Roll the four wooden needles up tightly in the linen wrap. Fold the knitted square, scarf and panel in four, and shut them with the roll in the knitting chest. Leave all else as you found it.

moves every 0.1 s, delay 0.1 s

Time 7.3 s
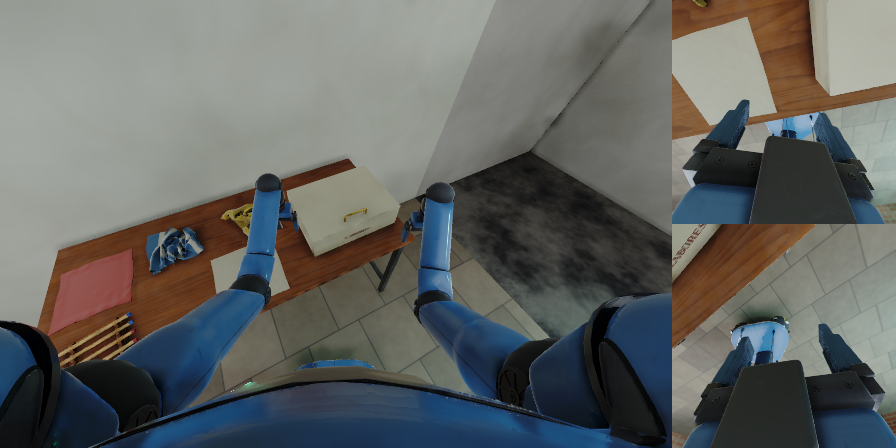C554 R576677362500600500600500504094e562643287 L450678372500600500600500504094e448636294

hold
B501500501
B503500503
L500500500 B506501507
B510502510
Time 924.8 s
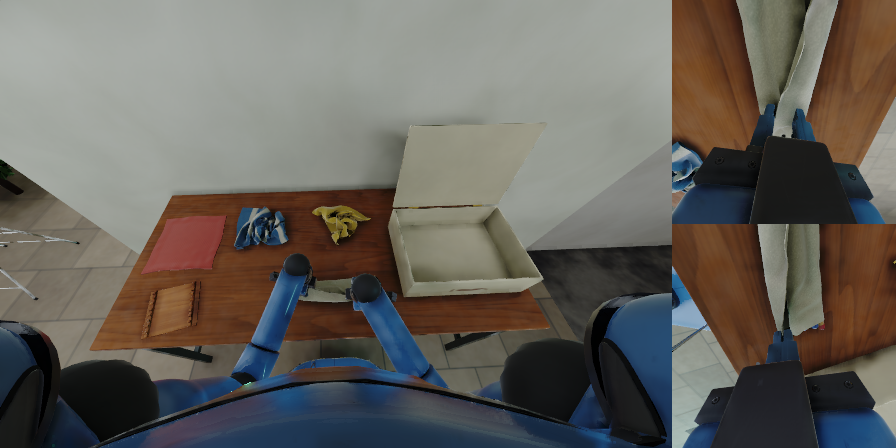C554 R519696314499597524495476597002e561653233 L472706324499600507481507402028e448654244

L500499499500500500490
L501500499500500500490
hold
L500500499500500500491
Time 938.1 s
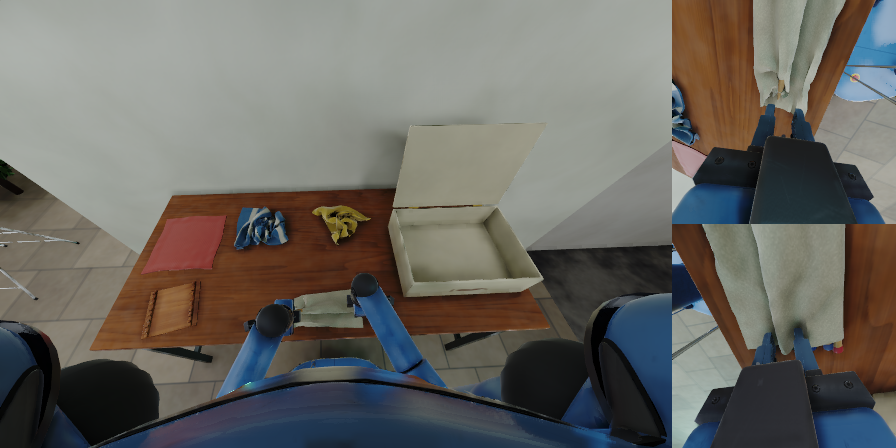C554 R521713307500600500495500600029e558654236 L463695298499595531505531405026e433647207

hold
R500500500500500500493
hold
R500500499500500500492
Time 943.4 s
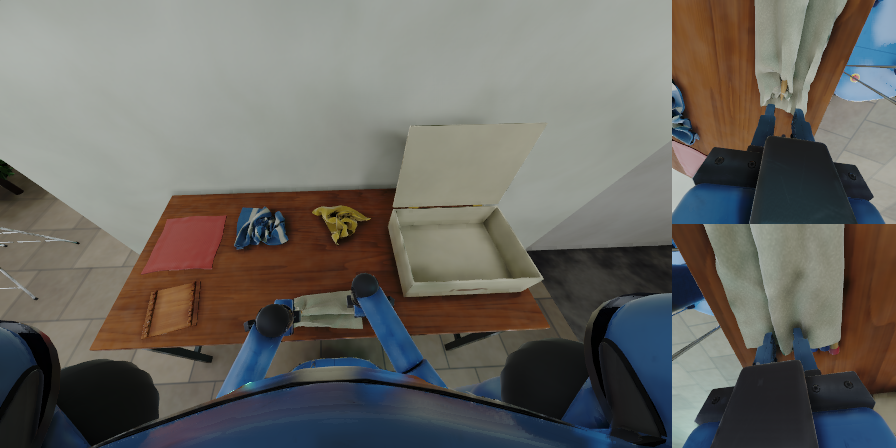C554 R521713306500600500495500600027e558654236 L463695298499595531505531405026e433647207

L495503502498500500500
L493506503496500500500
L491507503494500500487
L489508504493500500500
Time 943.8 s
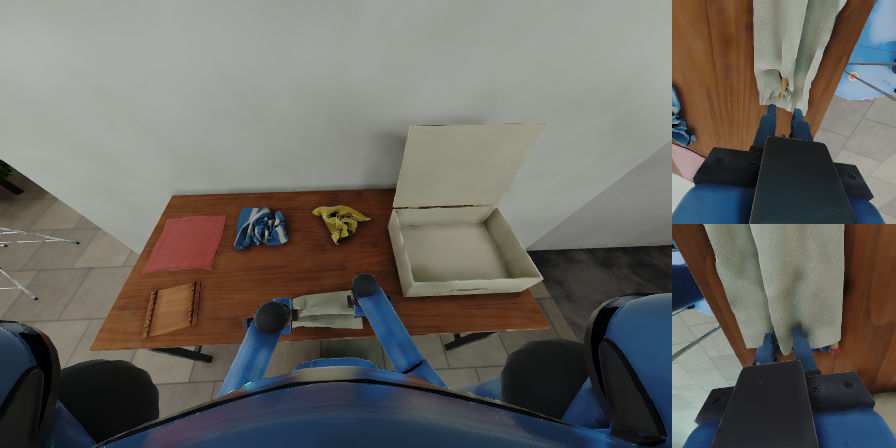C554 R521713306500600500495500600027e558654236 L461697299499596526504526404017e437649209

L488509504493500500496
L488509505493500500500
L489509504492500500495
L492511503492499500500
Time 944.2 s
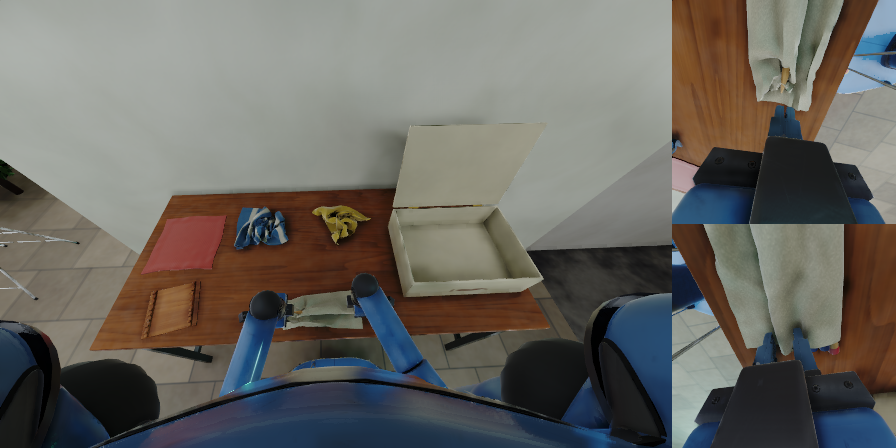C554 R521713306500600500495500600027e558654236 L456701301499599515505515401000e442651214

L495514502494499500500
L497515501495500500500
L499515501495500500500
L501515501496500500500
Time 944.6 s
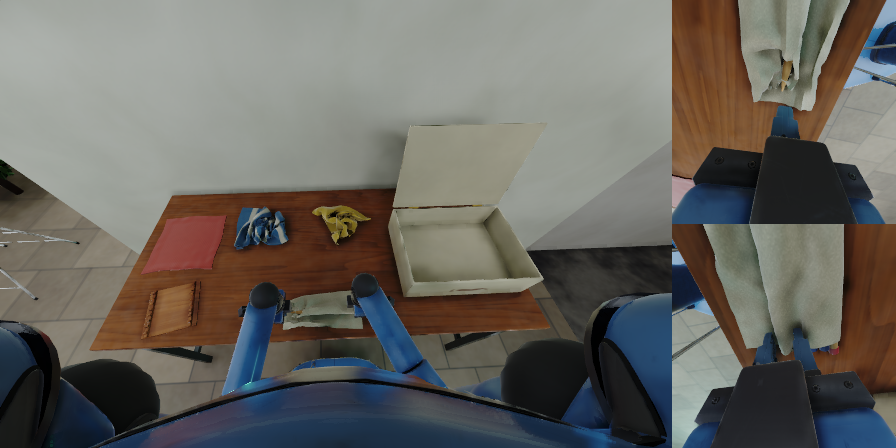C554 R521713306500600500495500600027e558654236 L454707302500600506505506400000e444652220

L501513500496500500500
L500510500497500500500
L500507500498500500500
hold
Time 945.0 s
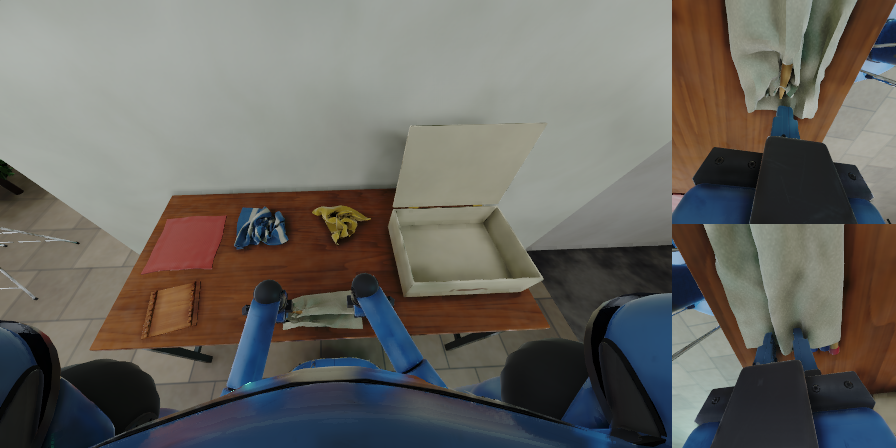C554 R521713306500600500495500600027e558654236 L454713302500600500505500400000e445653222

hold
hold
R500500500 L500500500
R500501500
hold
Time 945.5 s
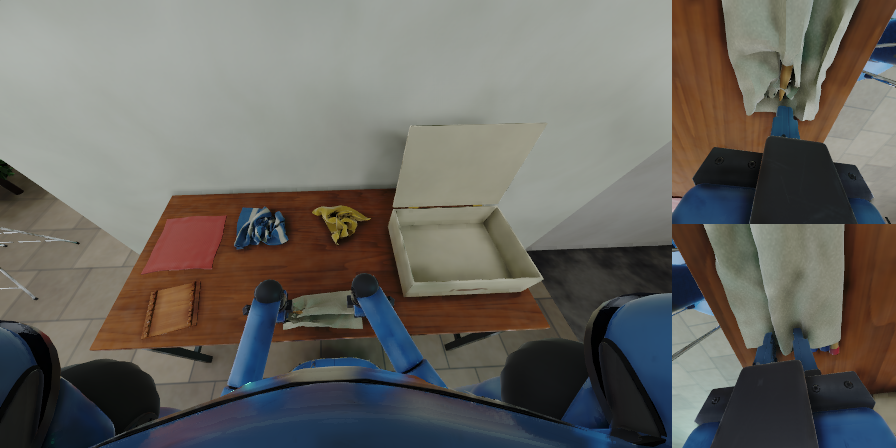C554 R521713306500600500495500600027e558654236 L454713302500600500505500400000e445653223

hold
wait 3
R500501500
hold
R500500500
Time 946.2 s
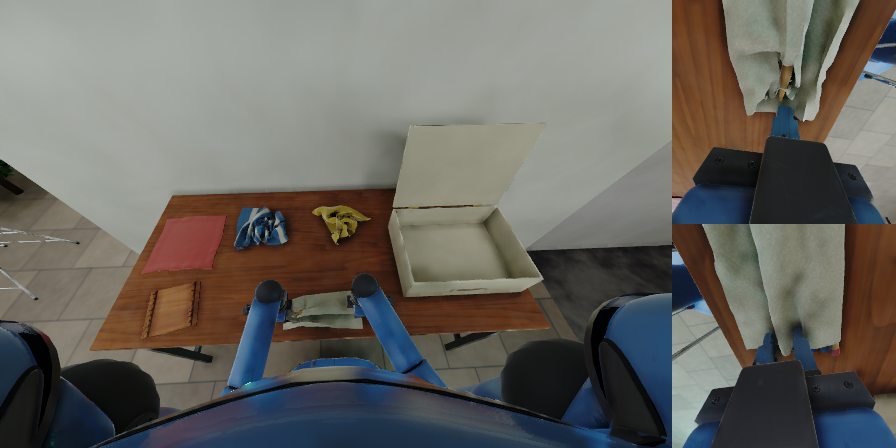C554 R521713306500600500495500600027e558654236 L454713302500600500505500400000e445653223

hold
hold
hold
hold
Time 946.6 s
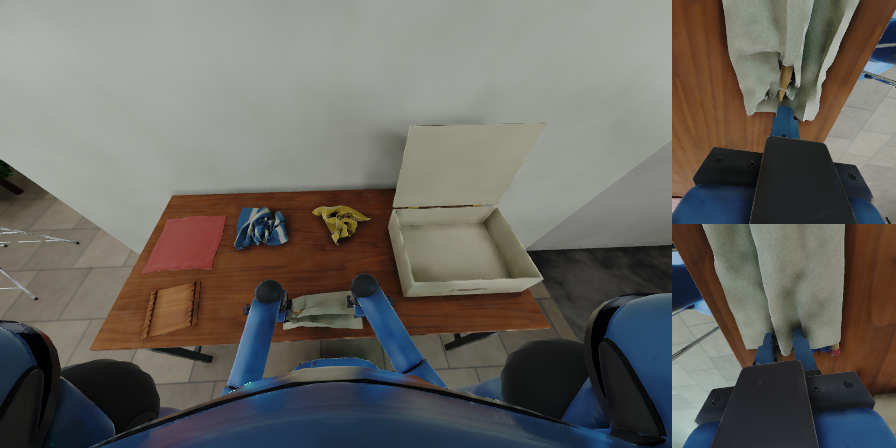C554 R521713306500600500495500600027e558654236 L454713302500600500505500400000e445653223

hold
hold
L501500500
R500501500 L502500500
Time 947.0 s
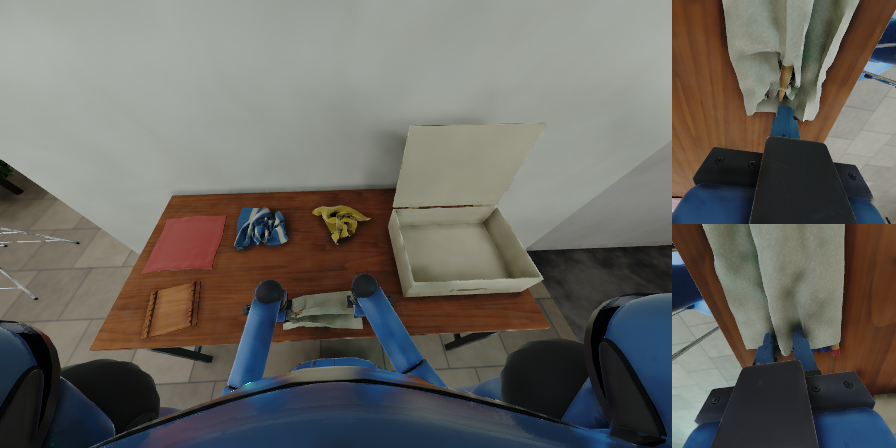C554 R521713306500600500495500600027e558654236 L454713302500600500505500400000e444653223

L503500500
R500500500 L504499500
L505499501
L505500501
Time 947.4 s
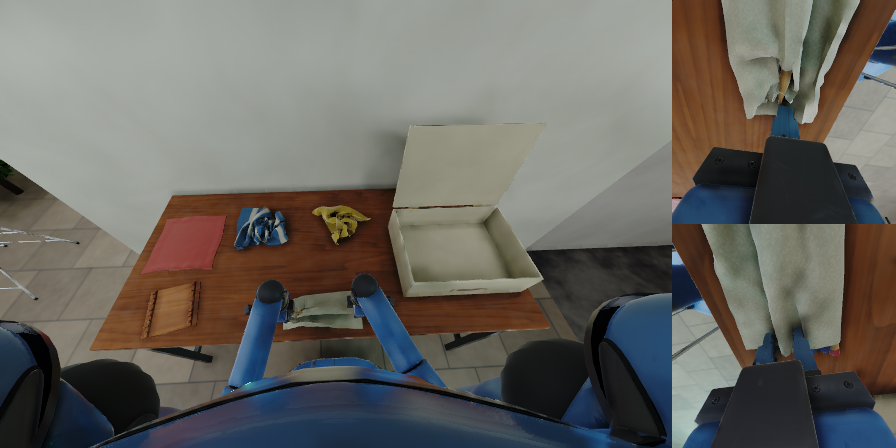C554 R521713306500600500495500600027e558654236 L456713302500600500505500400000e444653223

L505500500
L506500500
R500501500 L506500500
L505500500
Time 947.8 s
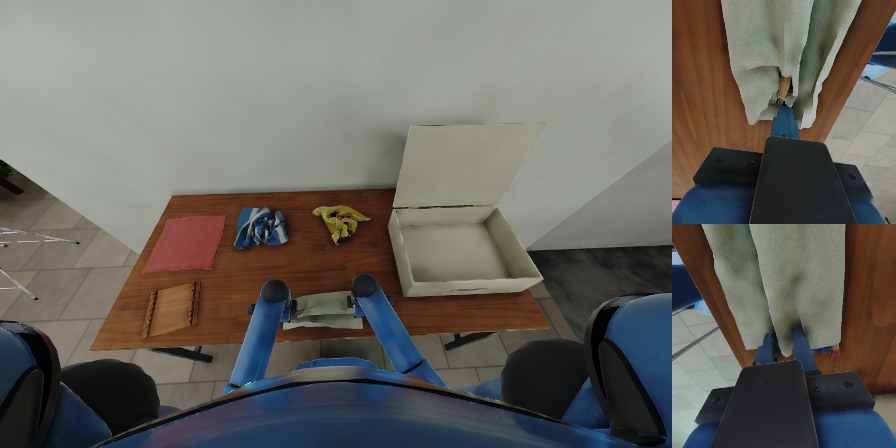C554 R521713306500600500495500600027e558654236 L458713302500600500505500400000e444653224

R500500500 L505500500
L506500500
L506500500
L506499501
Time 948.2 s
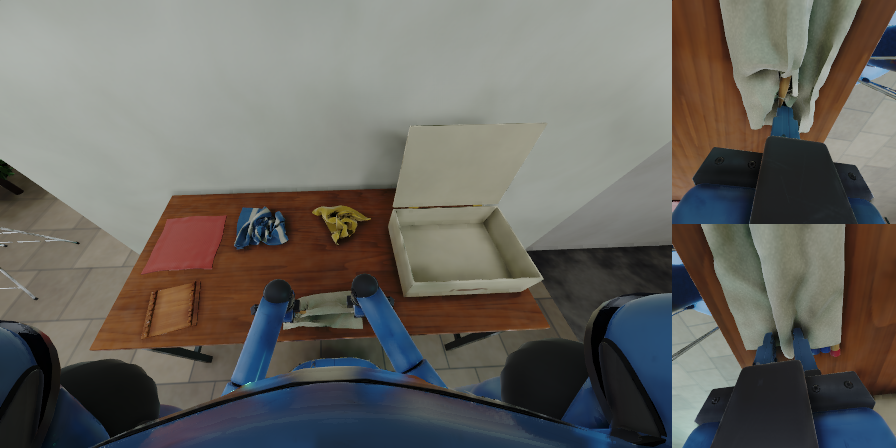C554 R521713306500600500495500600027e558654236 L460713302500600500505500400000e443653224

L506499501
L506500500
L506500500
L506500501
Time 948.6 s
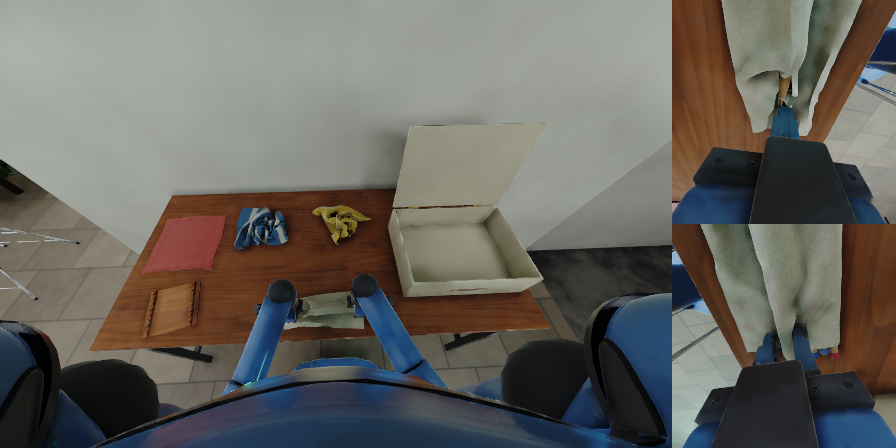C554 R521713306500600500495500600027e558654236 L463713302499600500505500400000e443653225

L506500501
L506499500
L506499500
L506500500
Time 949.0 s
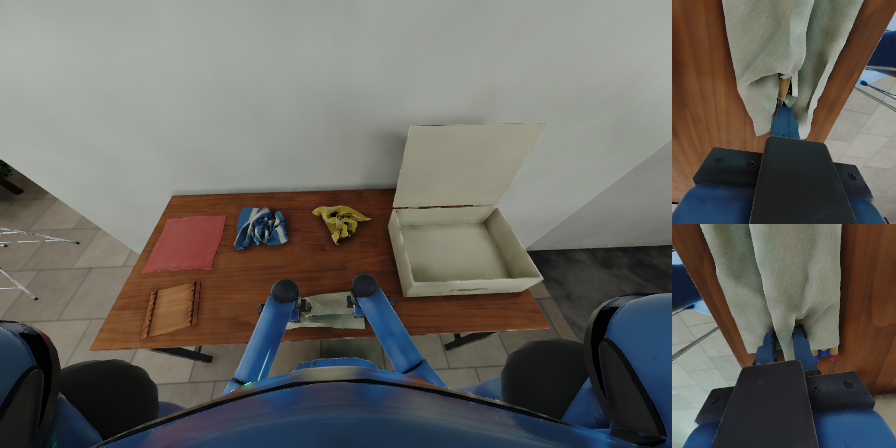C554 R521713306500600500495500600027e558654236 L465713302499600500505500400000e443653226

L505500500
L505500500
L505500500
L505500500
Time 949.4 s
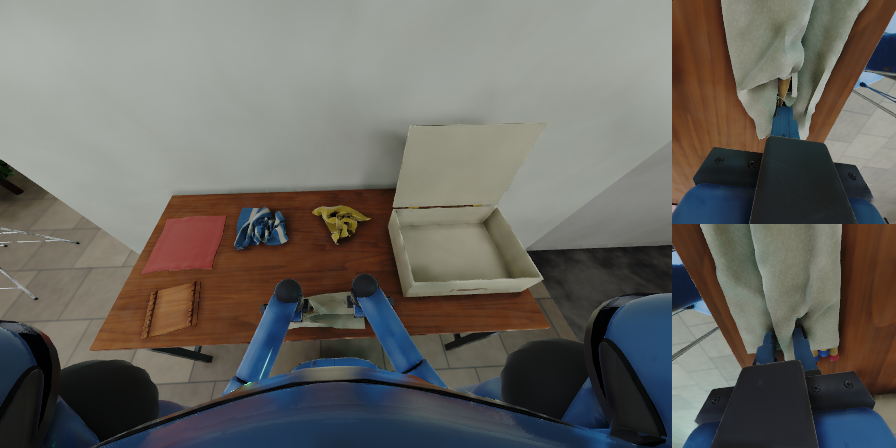C554 R521713306500600500495500600027e558654236 L467713303500600500505500400000e442653227

L504499500
L503499500
hold
L501500500
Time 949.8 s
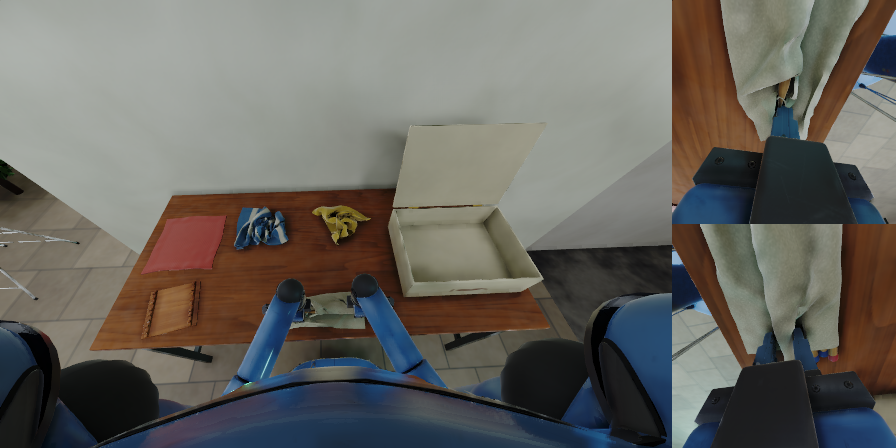C554 R521713306500600500495500600027e558654236 L469713303500600500505500400000e442654227

hold
R500501500
hold
R500500500
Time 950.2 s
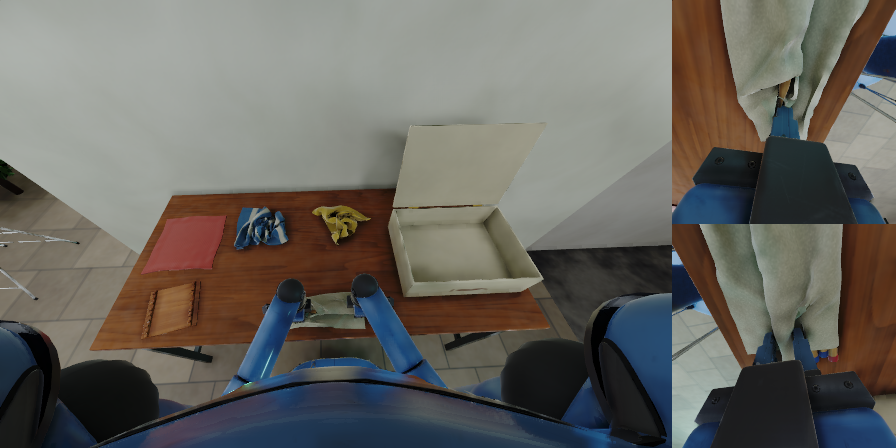C554 R521714306500600500495500600027e558654236 L469713303500600500505500400000e442654227

hold
hold
hold
hold
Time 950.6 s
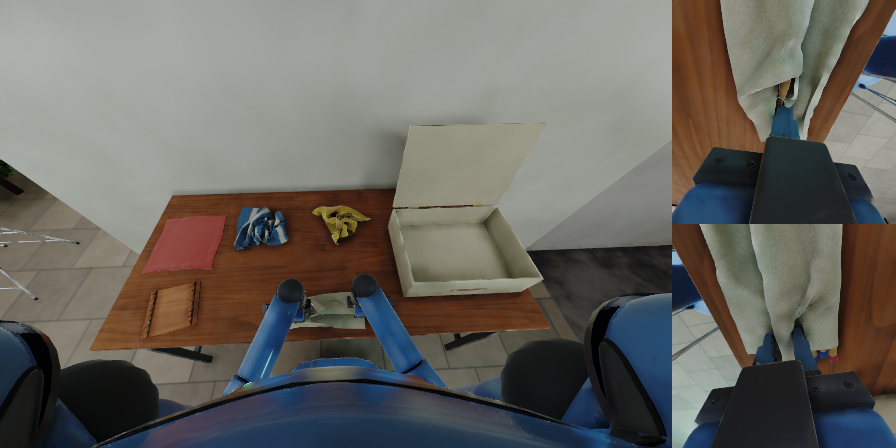C554 R521714306500600500495500600027e558654236 L469713303500600500505500400000e442654227

hold
hold
hold
R500497500 L499498500
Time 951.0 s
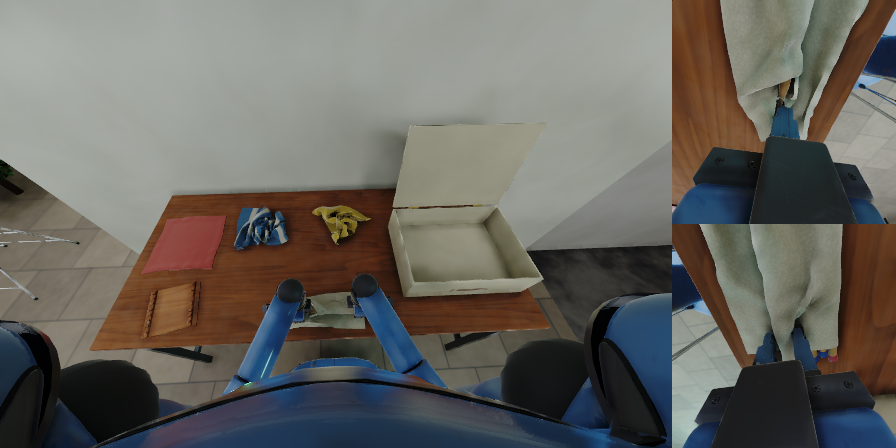C554 R521714306500600500495500600027e558654236 L469713303500600500505500400000e442654227

R500494500 L499496500
R500490500 L498494500
R500488500 L498492500
R503487500 L498491500
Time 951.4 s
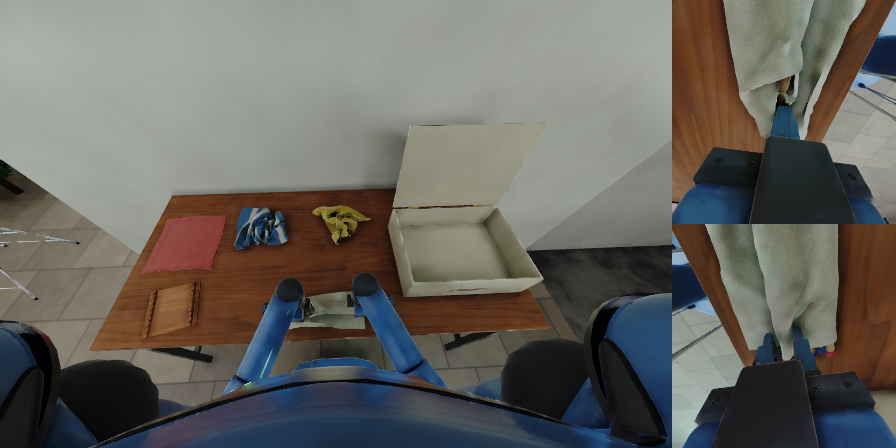C554 R521710306500600500495500600027e558654236 L468711303500600500505500400000e442654227

R508488500 L497490500500500500510
R513493500 L498489500500500500508
R516498501500500500497 L500489501500500500516
R517500501 L501490503
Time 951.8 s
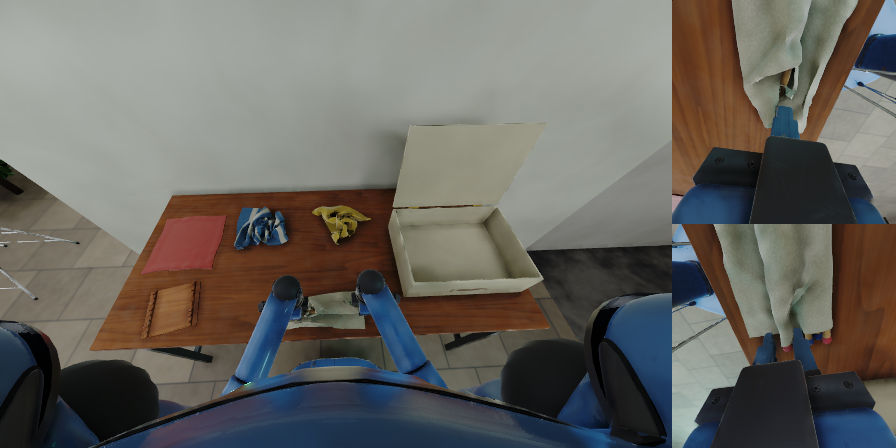C554 R526706307500600500495500600027e559654234 L467706303500600500505500400002e443654227

R516500501 L502491504500500500524
R515500501 L503491504
R514500501 L503492504500500500514
R511500501 L503494502
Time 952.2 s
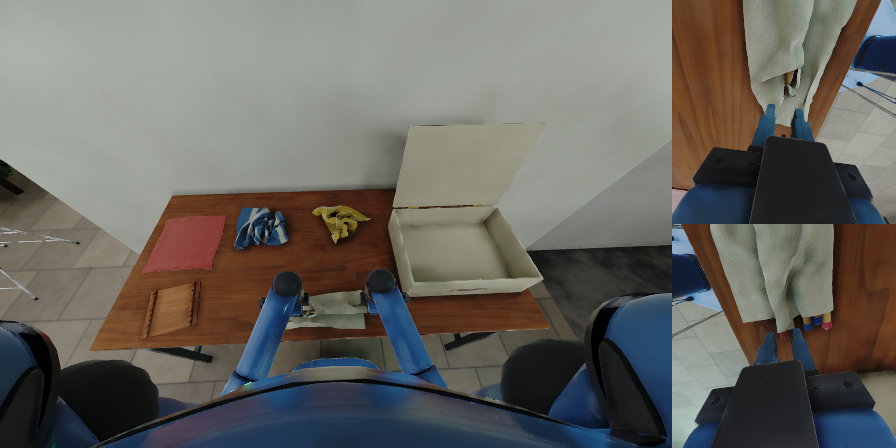C554 R533706307500600500495500600024e558653232 L468702305500600500505500400030e443654229

R507500500 L502496501
R504499500 L501498501
hold
hold
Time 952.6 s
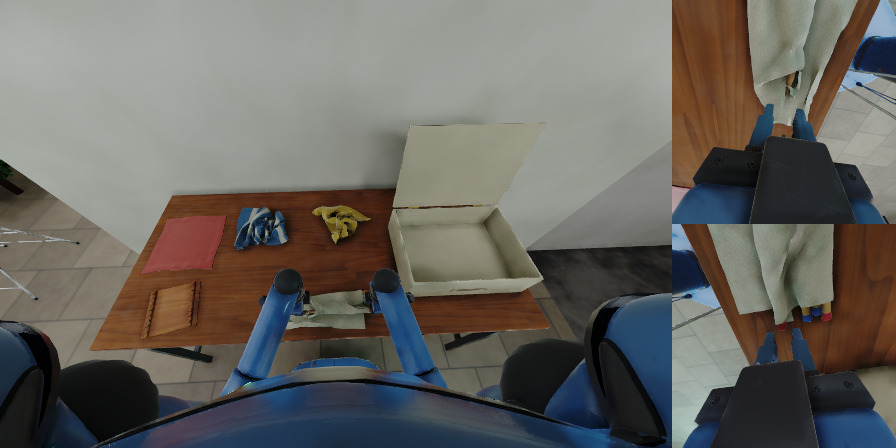C554 R535706307500600500495500600024e558653231 L469701305500600500505500400030e443654230

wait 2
R500501500 L502500500
R500502500 L504501499500500500496
R501503499 L506502499
R501503499 L508503499500500500493
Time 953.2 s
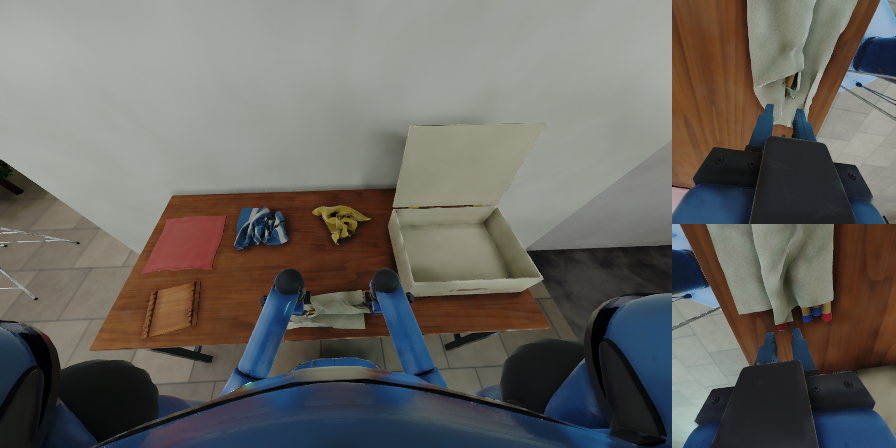C554 R535707307500600500495500600024e558653231 L470702305500600500505500400030e443654230

R501503499 L511503500
R502504499 L512503500500500500497
R502505499 L511504499
R501504500 L509506499
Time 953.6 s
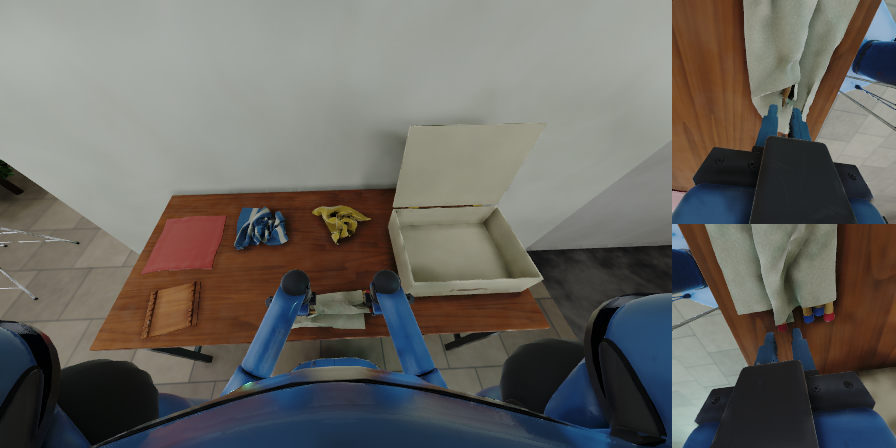C554 R536709307500600499495501600024e558653230 L475703305500600500505500400020e443654232

R500504500 L507508499
R500504500 L504510499
R500505499 L502511500
R500505500 L501511500
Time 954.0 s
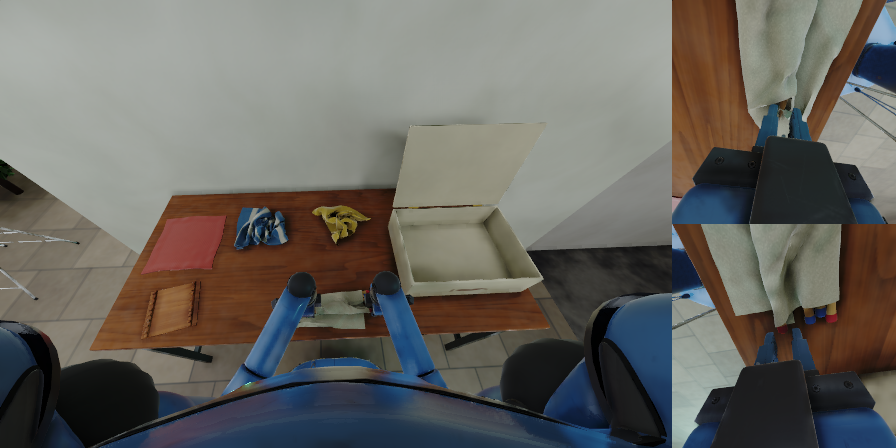C554 R536710307500600500495500600024e558653230 L477706304500600500505500400020e443654232

R500504500 L501510500
R500503500 L501509500
R500502500 L501508500
R500502500500500500494 L500507499500500500497
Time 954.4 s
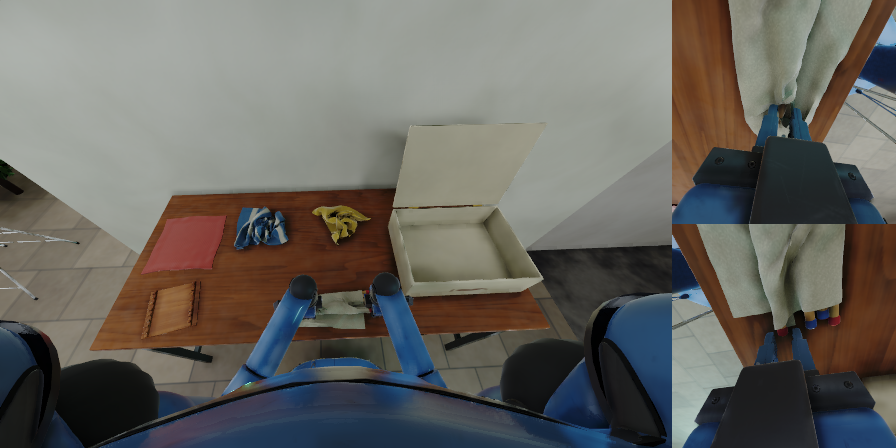C554 R536713307500600500495500600024e558653230 L478711305500600500505500400020e443654233

L500508499
L500509499
L500509499498500500496
hold
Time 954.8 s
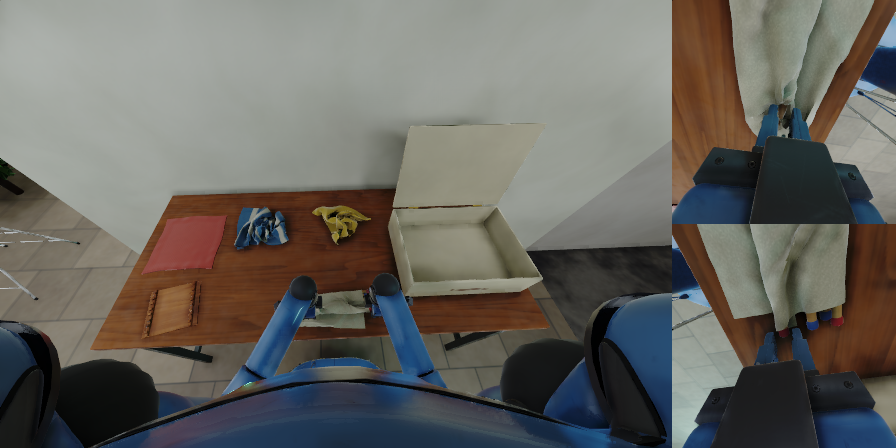C554 R536713307500600500495500600020e558653231 L478711305500600502505502400015e443654233

R500500501500500500491 L500508499498501501504
hold
hold
hold
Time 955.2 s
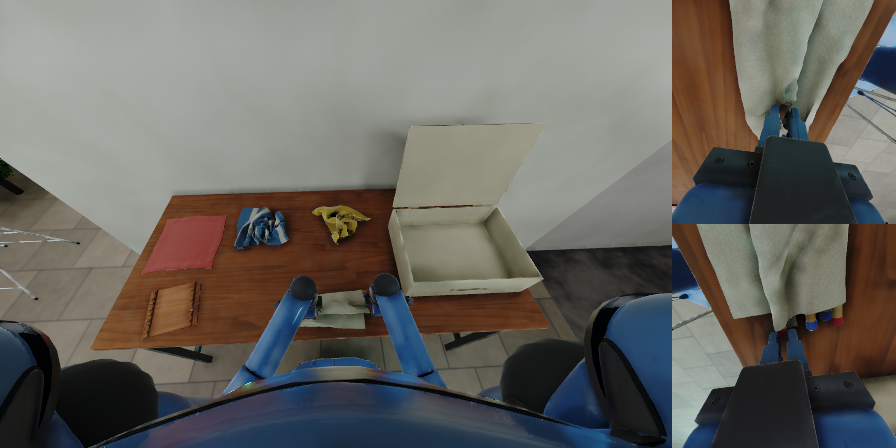C554 R536713307500600500495500600013e558653231 L478711305500600502505502400015e443654233

R501500501500500500496
R501500501500500500504
R500500501
hold
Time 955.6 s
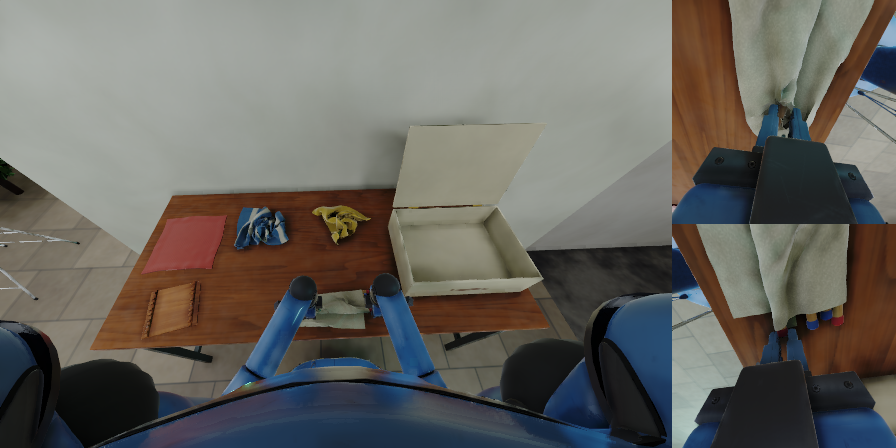C554 R536713307500600500496500600013e558653231 L478711305500600502505502400019e443654233

hold
hold
hold
hold
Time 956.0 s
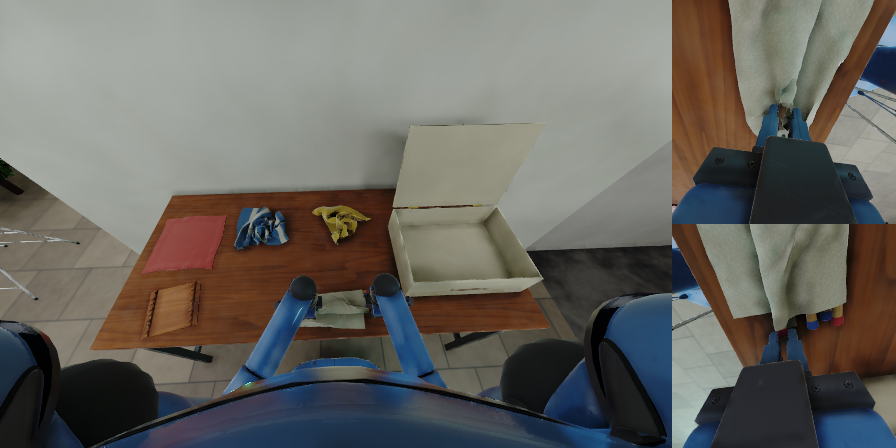C554 R536713307500600500495500600013e558653231 L478711305500600502505502400019e443654233

hold
hold
hold
hold
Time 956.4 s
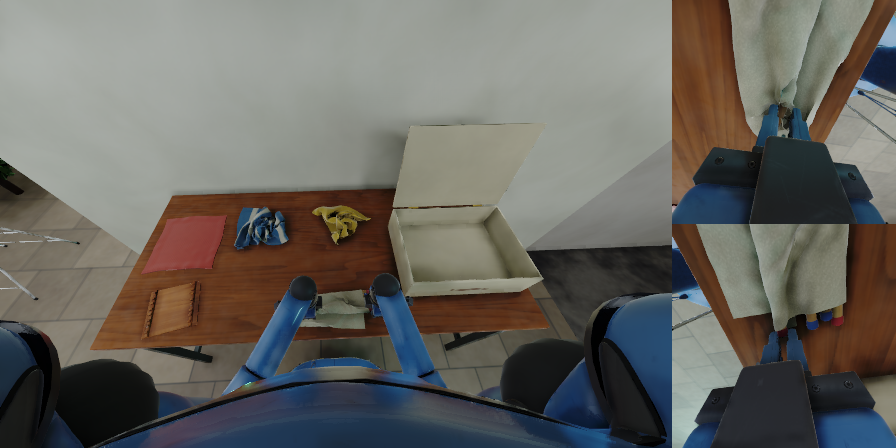C554 R536713307500600500495500600013e558653231 L478711305500600502505502400019e443654233

R500500502
hold
hold
hold
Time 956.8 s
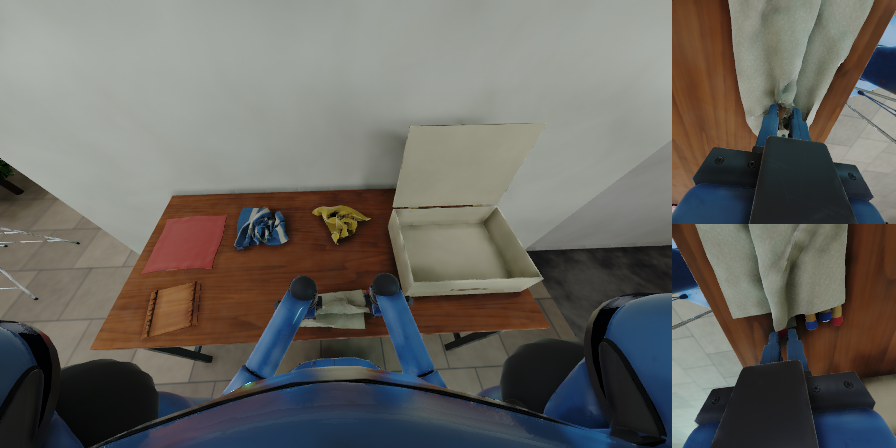C554 R536713307500600500495500600013e558653231 L478711305500600502505502400019e443654233

hold
hold
L500507499
L500505499
L500504499
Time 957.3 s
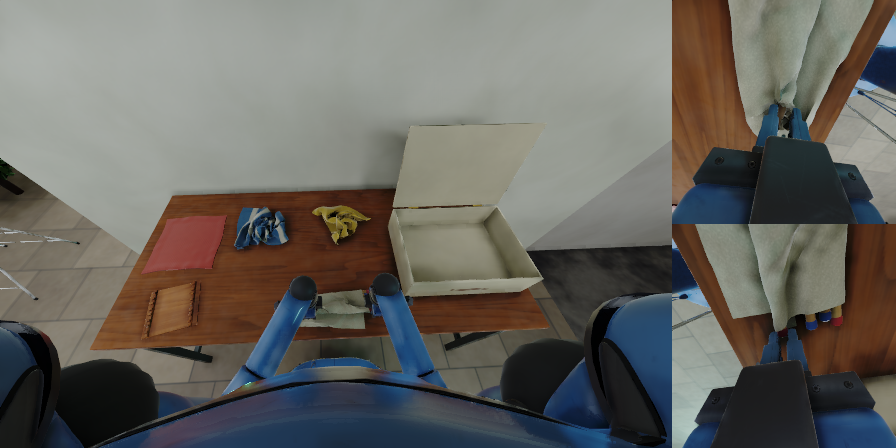C554 R536713307500600500495500600013e558653231 L478711305500600501505501400019e443654232

L500503500
hold
hold
L500503499
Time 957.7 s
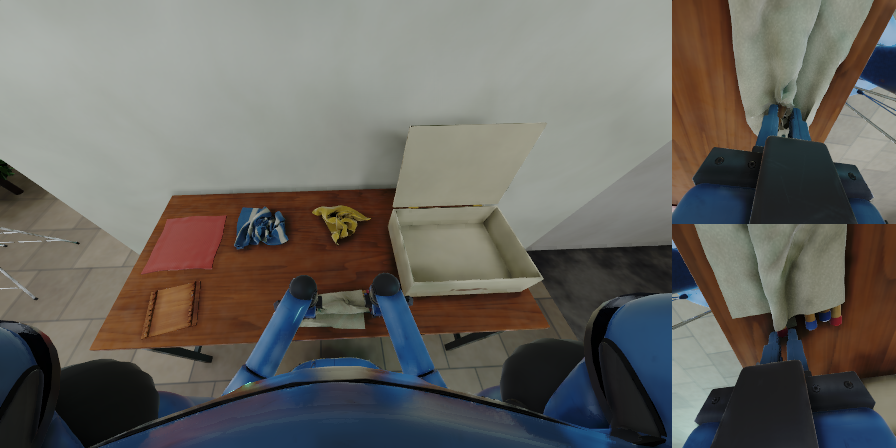C554 R536713307500600500495500600013e558653230 L478711305500600501505501400019e443654232

hold
hold
hold
hold
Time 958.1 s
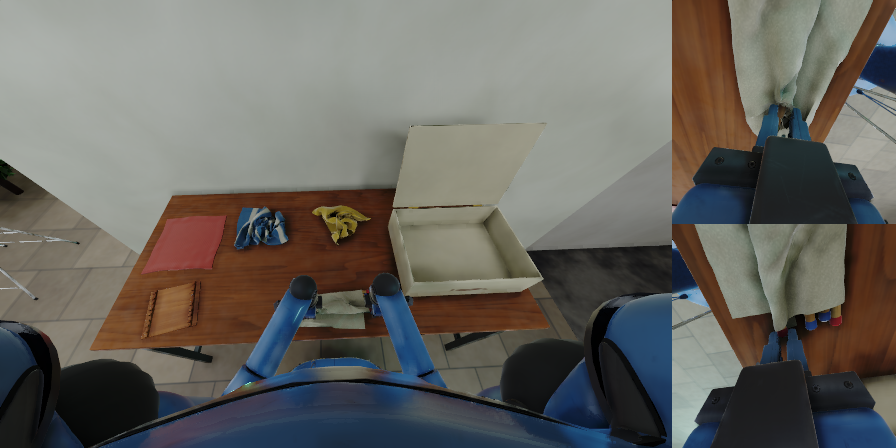C554 R536713307500600500495500600013e558653230 L478711305500600501505501400019e443654233

hold
hold
hold
hold
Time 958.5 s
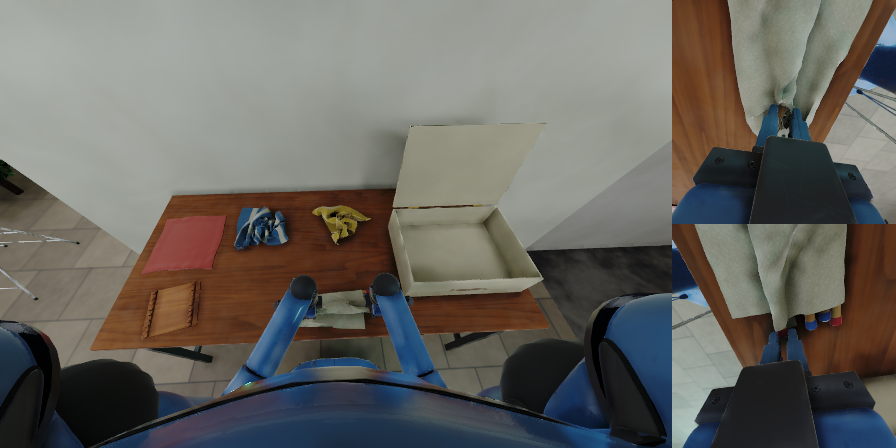C554 R536713307500600500495500600013e558653230 L478711305500600501505501400019e443654233

hold
hold
R501501501
R502500501
R503500500
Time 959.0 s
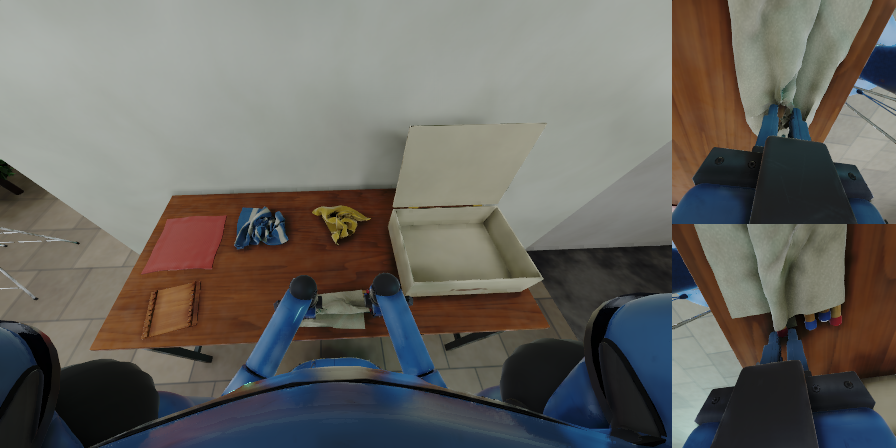C554 R536713307500600500495500600013e558653231 L478711305500600501505501400019e443654233

R504500500
R504500500
R505499500
R506499500
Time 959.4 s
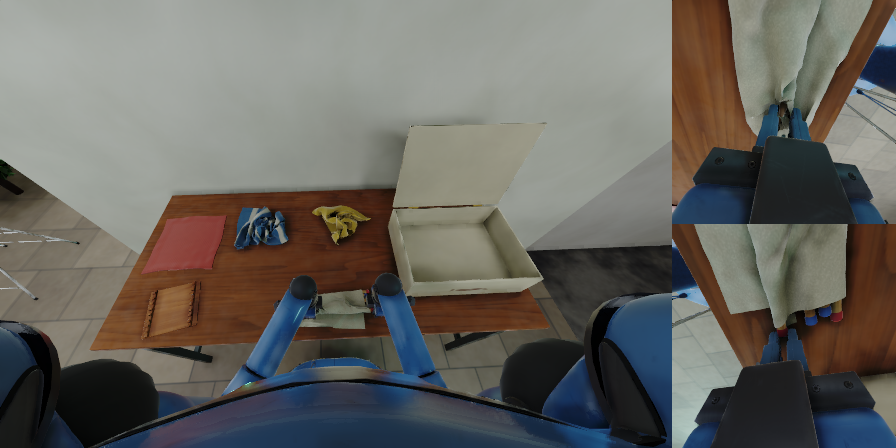C554 R538713307500600500495500600013e558653230 L478711305500600501505501400019e443654233

R506500500
R505500500
R505500500
R506499500
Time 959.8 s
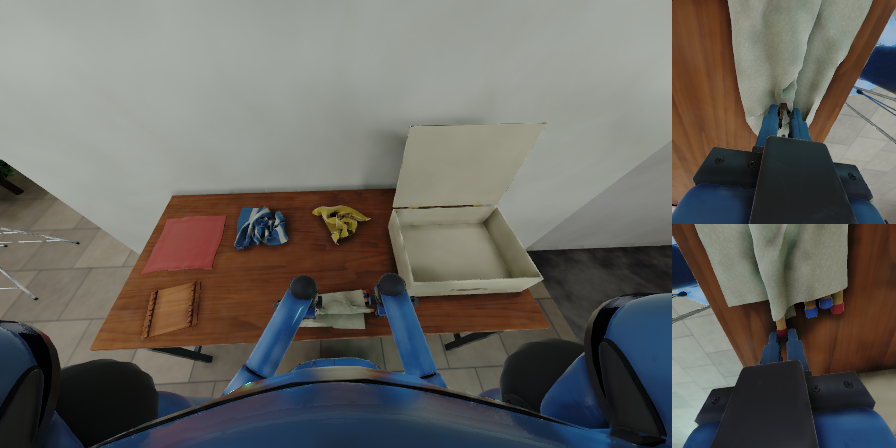C554 R540713307500600500496500600013e558653229 L478711305500600501505501400019e443654233

R506499500
R506500500
R506500500
R505500500
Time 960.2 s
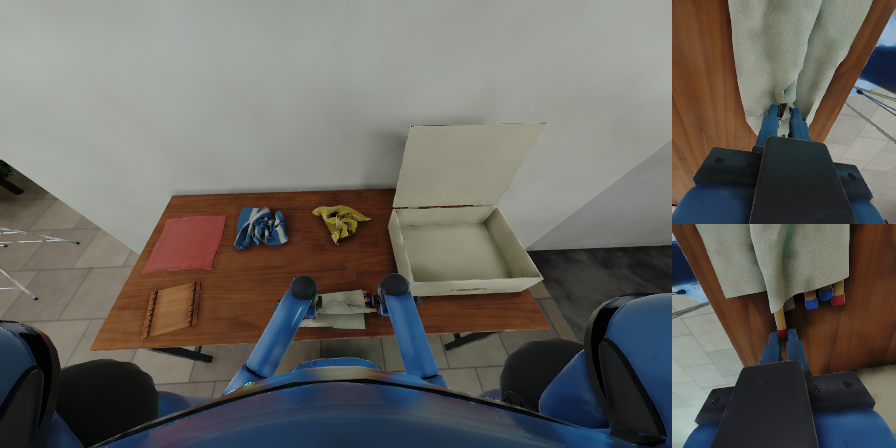C554 R543712307500600500496500600013e557653228 L478711305500600501505501400019e443654233

R505500500
R506499500
R506499500
R505500500
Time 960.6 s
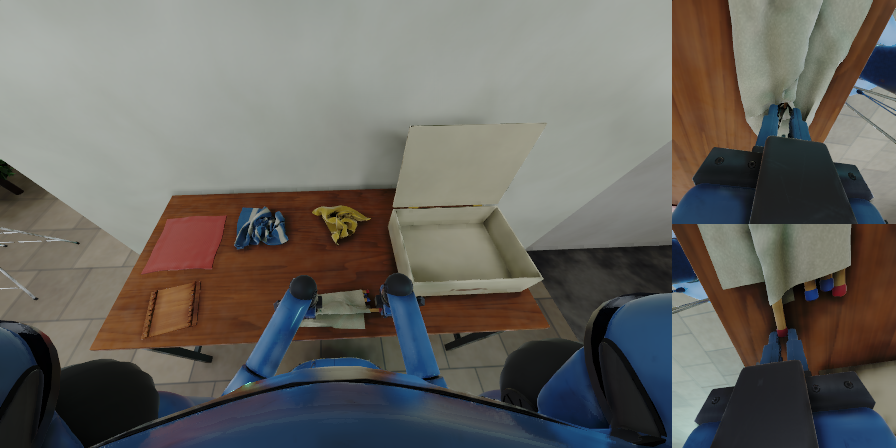C554 R545712307500600500495500600013e557653228 L478711305500600501505501400019e443654233

R505500500
R506500500
R506499500
R505499500
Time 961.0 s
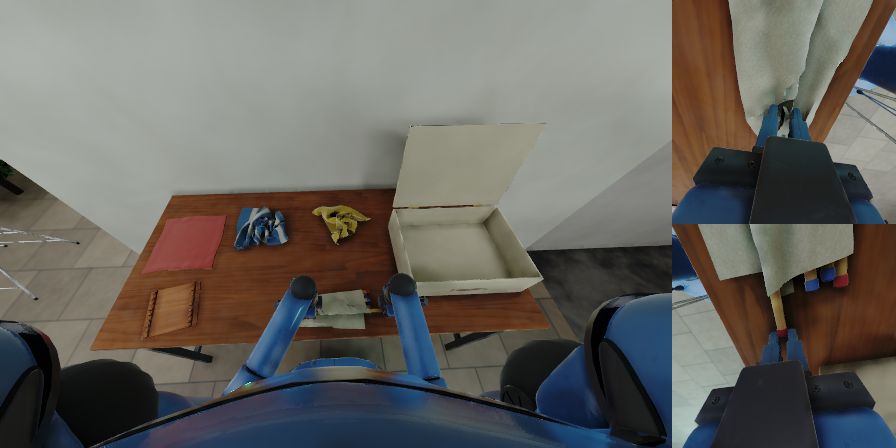C554 R548712307500600500495500600013e556653227 L478711305500600501505501400019e443654233

R505500500
R506500500
R505499500
R504499500
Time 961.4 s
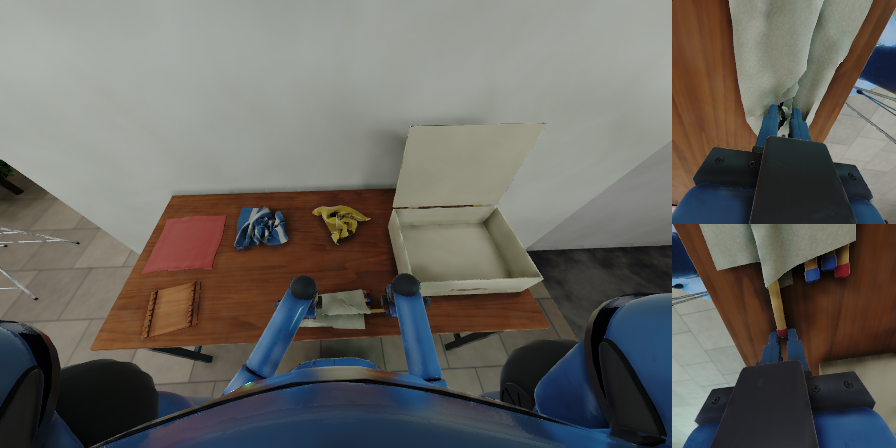C554 R550712306500600500495500600013e555653227 L478711305500600501505501400019e443654233

R503500500
R502500500
hold
hold
hold
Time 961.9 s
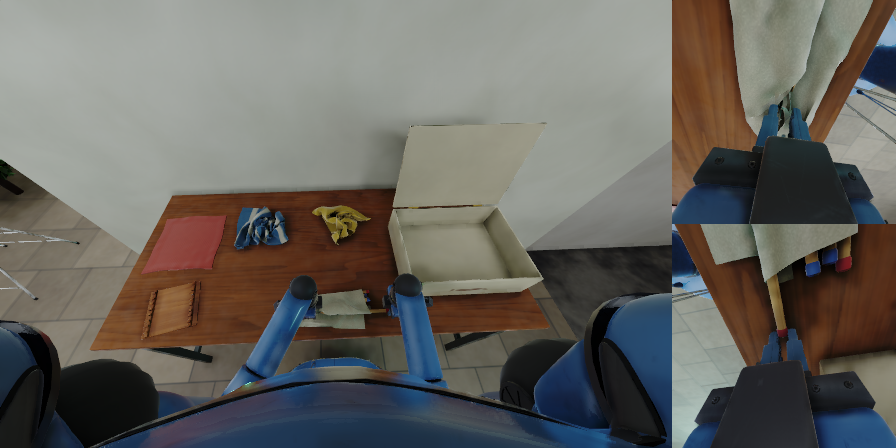C554 R551712306500600500495500600013e555653227 L478711305500600501505501400019e443654233

hold
R502500500
R503500499
R503500499
R504500498500501500500
R505500498
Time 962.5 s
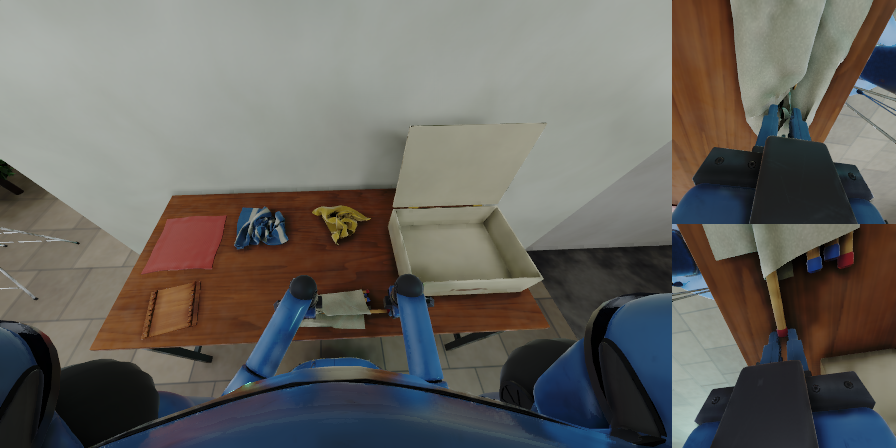C554 R552712306500600500495500600013e555653226 L478711305500600501505501400019e443654233

R505500498500501500500
R505500497
R505500497500501500500
R505500498
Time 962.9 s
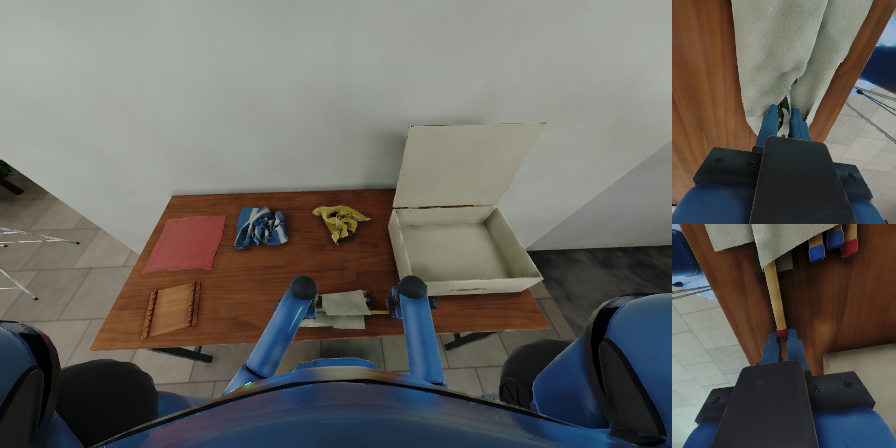C554 R554712305500600500497500600013e554652225 L478711305500600501505501400019e443654233

R505500498500501500500
R505500497
R505500497500501500500
R505500498
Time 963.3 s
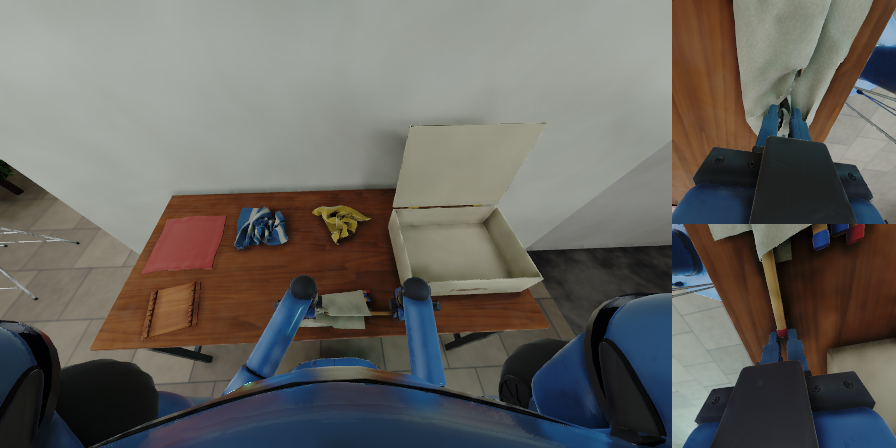C554 R556712303500600500498500600013e553652223 L478711305500600501505501400019e443654233

R505500498500501499500
R505500498
R505500498500501500500
R506500498
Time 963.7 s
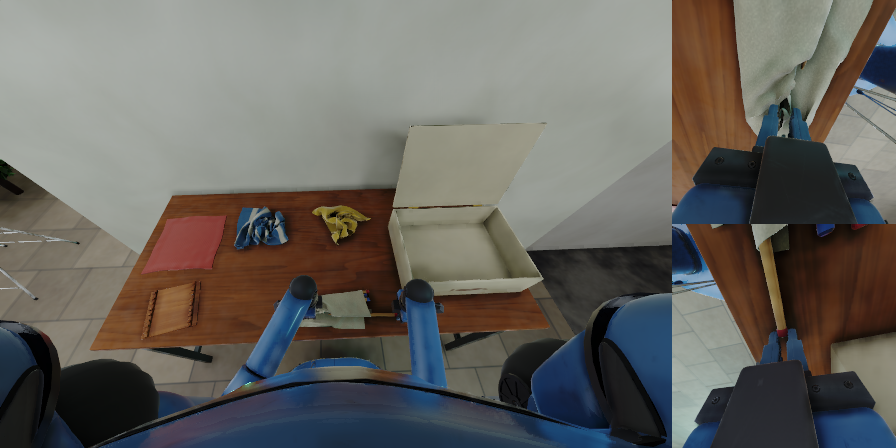C554 R559712302500600500500500600013e552652222 L478711305500600501505501400019e443654233

R506500498500501500500
R505500498
R505500499499501500500
R505500501
